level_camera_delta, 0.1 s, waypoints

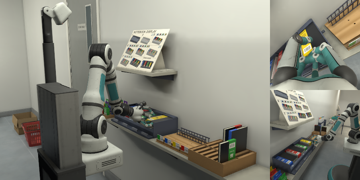R 94 515 1737, 83 39 40, -35 92 -17, 46, tips 0 -25 147, -15 4 116, 21 28 147, -19 28 146, 20 8 90. Base. Camera 637, 0 19 98, 100 2 0

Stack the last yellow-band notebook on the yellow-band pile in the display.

R501500501500500500501t500500500i498502496m500500500r496498502l500499504 B500501500
